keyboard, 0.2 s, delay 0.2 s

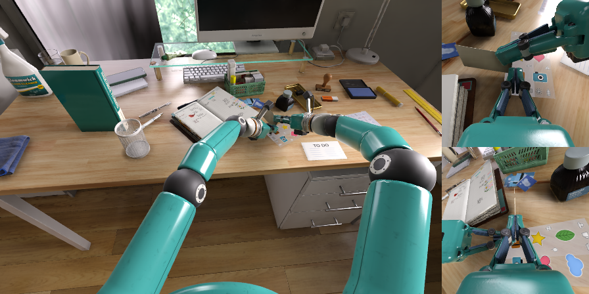R 225 558 624, -57 47 67, 82 34 46, 0. L 209 585 594, 71 52 48, 56 0 -83, 0. Camera 603, 0 76 65, 100 0 0

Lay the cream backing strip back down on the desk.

R> d15 r12 i4 q2 l3
